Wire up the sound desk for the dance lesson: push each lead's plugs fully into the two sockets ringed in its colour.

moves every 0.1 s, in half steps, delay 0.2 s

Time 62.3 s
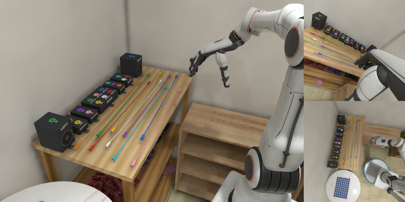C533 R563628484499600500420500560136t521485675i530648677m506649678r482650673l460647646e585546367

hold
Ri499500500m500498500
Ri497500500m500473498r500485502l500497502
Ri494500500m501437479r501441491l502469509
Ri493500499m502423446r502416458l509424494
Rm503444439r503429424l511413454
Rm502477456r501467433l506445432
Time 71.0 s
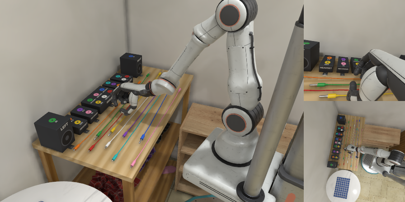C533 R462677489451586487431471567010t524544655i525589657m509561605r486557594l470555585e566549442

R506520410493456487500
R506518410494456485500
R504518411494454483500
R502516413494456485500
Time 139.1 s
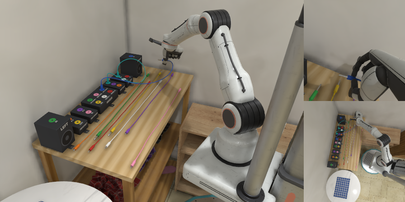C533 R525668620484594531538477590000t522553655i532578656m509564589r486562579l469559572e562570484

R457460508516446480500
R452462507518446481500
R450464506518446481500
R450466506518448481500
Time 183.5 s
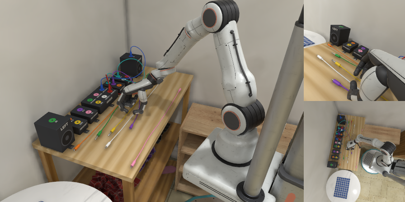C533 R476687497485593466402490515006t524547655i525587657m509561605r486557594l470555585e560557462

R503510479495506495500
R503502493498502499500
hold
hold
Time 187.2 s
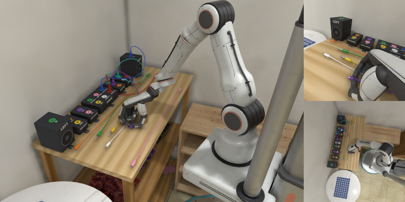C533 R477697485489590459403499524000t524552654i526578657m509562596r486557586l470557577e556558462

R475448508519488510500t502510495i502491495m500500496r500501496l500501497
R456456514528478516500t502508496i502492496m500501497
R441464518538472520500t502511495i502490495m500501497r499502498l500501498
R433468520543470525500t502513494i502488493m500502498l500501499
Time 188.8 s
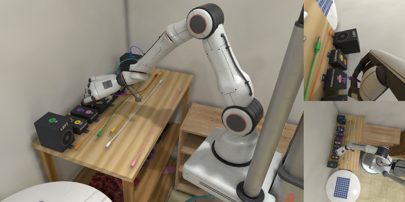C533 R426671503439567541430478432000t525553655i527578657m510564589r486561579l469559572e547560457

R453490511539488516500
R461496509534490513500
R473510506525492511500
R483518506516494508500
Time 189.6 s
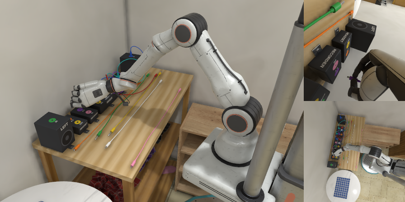C533 R408670507423536553443500418000t525553655i526578657m510564589r486561579l469559572e535569461

Rm499500500r500500499
R502500500l501499501
R504510499
R506524499
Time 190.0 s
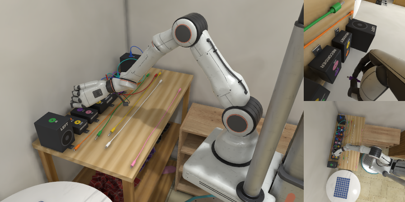C533 R409670507423536553443500418000t525552655i527578657m509565587r485561578l468560571e536569461

R507530496
R507528496
R505522497
R502516500
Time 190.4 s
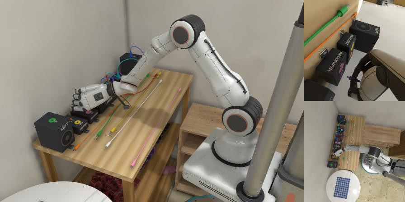C533 R409675507423536553443500418000t525552655i527578657m509565588r486561578l468559572e534571462

R502510500
R502508500
R502506500
R502506501
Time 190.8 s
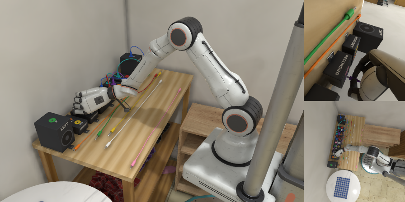C533 R410679507423536553443500418000t525552655i527578657m509565588r486561578l468559572e532573463

R504506501
R506508501t502513493i501489494m501499501r500500501
Rt503515492i502487493
Rt504517492i503486492
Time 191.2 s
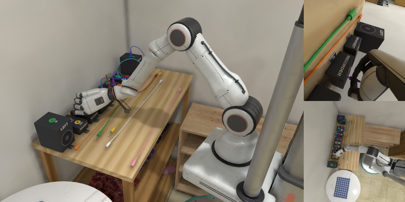C533 R410680507423536553443500418000t524553655i526578657m509564588r486561579l469559572e531574464

Rt504518490i503484490
Rt503520489i502481489
Rt504520488i499479486
hold
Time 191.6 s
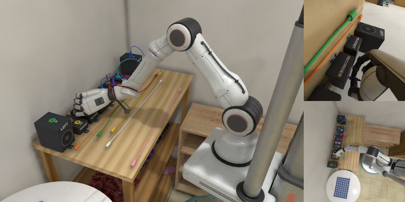C533 R410681506423536553443500418000t523554655i534578658m509564589r486561580l469559572e531574464

Rt507520489
hold
Rt505516491i504484490m500501499r500501499
Rt504512494i502488493r500501498l500501499
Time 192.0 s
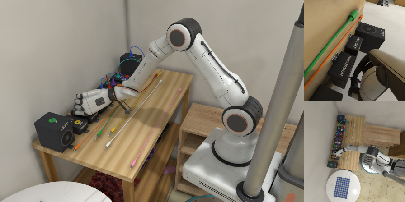C533 R410681507423536553443500418000t524553655i526579658m510564589r486561580l469559572e531574464

Rt503510494
Rt503512494i496486491r499500500
Rt503511495i501489494
Rt503510495i502491496l501499501
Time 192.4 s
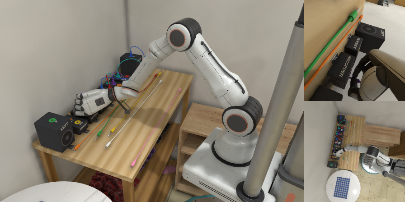C533 R410681507424536553443500418000t525553655i526578657m509565588r486562578l468560571e531574464

Rm500500501
Rt503512494i502490495
R502502500t503514493i502488494
R504508501
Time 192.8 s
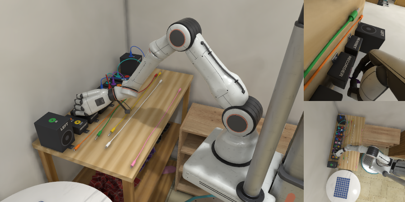C533 R410681507423536553443500418000t526552655i527578657m509565588r485561579l468559572e531574464

R504512501t503516491i503487492
R504516501t503519490i503484491
R504518501t503521488i503481488
R504518501t505523486i503478485
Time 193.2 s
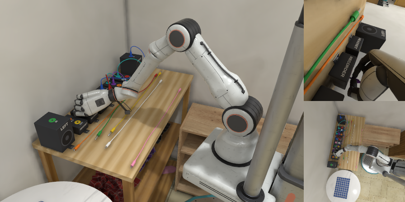C533 R410682507423536553443500418000t525553655i528578658m509565589r485561579l468559572e531574464

Rt506525484i503475483
R504512501t507528483i505474482
hold
hold
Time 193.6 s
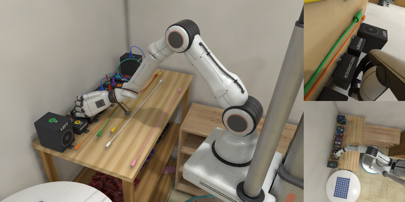C533 R410684507423536553443500418000t524553655i526578657m509565589r485561579l468559572e530576465

R504504499
R504496499
R504488499
R504482499
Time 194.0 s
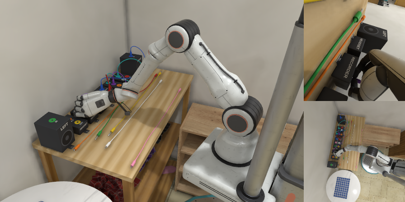C533 R410684507423536553443500418000t524553655i526578657m509565589r485561579l468559572e530575465

R503478497
R503478497t506526484i505475484
R500478500t505522487i504479487m500500498r500501498l500501499
R500480500t504518489i503483490m500501497r500501497l500501498
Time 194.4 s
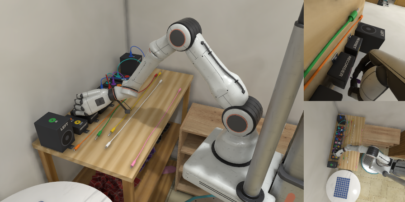C533 R410680507423536553443500418000t525553655i526578657m509565589r485561579l468559572e531574464

Rt504514492i502487493
R502496500m499500500r500500499l501500500
Rm500499502r500500501
hold
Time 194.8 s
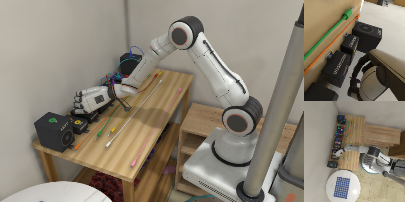C533 R410678507423536553443500418000t526553655i527578657m509566586r485562577l468560570e533572463

hold
R502494500t503513493i502489494r500500501l501499501
R502490500m500500501
Rt503512494i502490495
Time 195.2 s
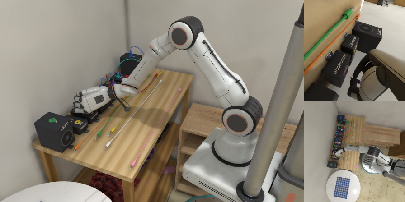C533 R410678507423536553443500418000t526553655i526578657m509564588r486562578l468560571e533572463

hold
Rt502511494i502491495
hold
R502494500
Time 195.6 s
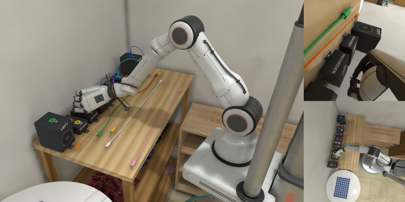C533 R410677507423536553443500418000t526553655i526578657m509564589r486562579l469559572e533571463

R504472499
R508450498496502499500
R526454496480506492500i501490495
R545478491464512486500i501491495
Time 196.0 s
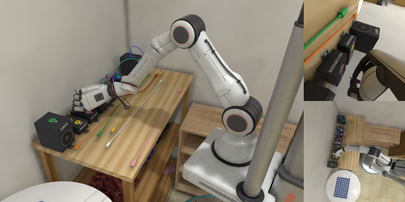C533 R410673507423536553443500418000t526553655i526578657m509565589r486562579l469559572e534570462

R559496488451516483500
R564508485446520482500t502514493i502489494
R568514484446522480500t503516491i503487492
R572516483444524478500t503518490i503485491
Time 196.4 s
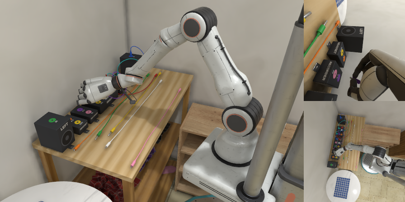C533 R420670504433558546434483426000t526553655i526578657m509565589r486562579l469559572e542563458

R574518483446526478500t503519489i503483490
R576518482446526478500t503521488i504481489
R575518480446526478500i503481488
R575520480447528477500i500480488
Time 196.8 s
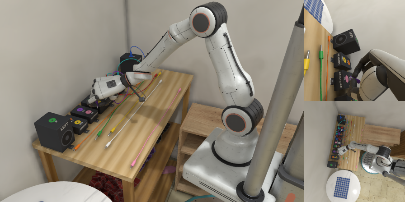C533 R437676500451582528419469450000t526553655i530578657m509565589r486562579l469559572e549559456

R575520478449530475500i503481489
R573520479451530475500
R573520479451530475500
R573520477453530474500
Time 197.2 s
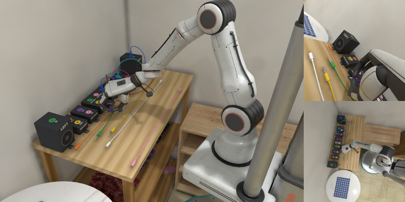C533 R454680494469595501406470481000t526553655i528578657m509565589r486562579l469559572e555556455

R569516478458530477500
R563518479460526479500
R554522483466522479500
R544528486473518482500
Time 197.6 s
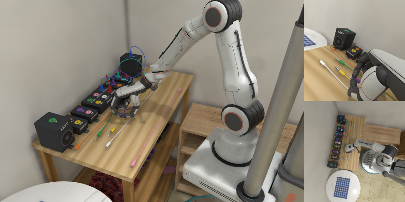C533 R469685488482595474402485511000t526553655i528578658m509565589r486562579l469559572e559554455

R528536489483510490500
R515540494493504496500t503520489i502482489
R506524499497500497500t503518490i501484491
R502508500500500498500t503513492i501489493m500500498r500501499l500501499
